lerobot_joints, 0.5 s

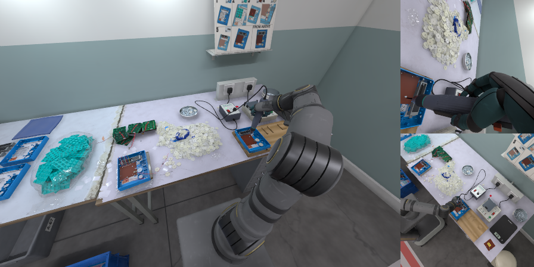R joints 79 10 29 92 44 64 -127, 429 -285 186, 42 -34 -84, 65 76 1, 30, tips 13 16 105, 20 58 105, 5 59 105. Torso joints 339. Base. Head -17 45. Camera 17 134 574, 68 -21 -71, -29 -96 0
{"j1.pos": 78.9, "j2.pos": 9.9, "j3.pos": 28.8, "j4.pos": 91.9, "j5.pos": 43.7, "j6.pos": 63.7, "j7.pos": -126.8, "grip.pos": 38, "thumb_x.pos": 12.5, "thumb_y.pos": 15.7, "thumb_z.pos": 104.6, "index_x.pos": 20.2, "index_y.pos": 58.4, "index_z.pos": 105.1, "middle_x.pos": 5.0, "middle_y.pos": 58.6, "middle_z.pos": 105.0, "t1.pos": 338.8, "forward.pos": 0.0, "left.pos": 0.0, "turn_left.pos": 0.0, "pan.pos": -17.1, "tilt.pos": 45.1}

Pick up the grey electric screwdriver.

{"j1.pos": 77.6, "j2.pos": 11.3, "j3.pos": 28.9, "j4.pos": 89.6, "j5.pos": 41.3, "j6.pos": 64.4, "j7.pos": -123.7, "grip.pos": 19, "thumb_x.pos": 15.0, "thumb_y.pos": 42.8, "thumb_z.pos": 96.5, "index_x.pos": 17.9, "index_y.pos": 43.5, "index_z.pos": 100.1, "middle_x.pos": 4.6, "middle_y.pos": 46.4, "middle_z.pos": 100.6, "t1.pos": 338.9, "forward.pos": 0.0, "left.pos": 0.0, "turn_left.pos": 0.0, "pan.pos": -17.1, "tilt.pos": 45.1}
